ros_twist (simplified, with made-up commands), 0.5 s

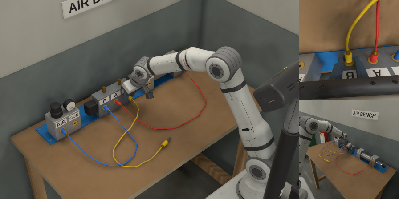R 694 120 62, 45 1 -89, -1 100 0, 26. Base. Camera -517 1037 1314, 58 -50 -64, -64 -77 1

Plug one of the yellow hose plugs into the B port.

twist: {linear: {x: -0.052, y: -0.002, z: -0.012}, angular: {x: 0.00, y: 0.04, z: 0.00}}
gripper: {position: 0.026}
cmd_vel: {linear: {x: 0.000, y: 0.000}, angular: {z: 0.000}}
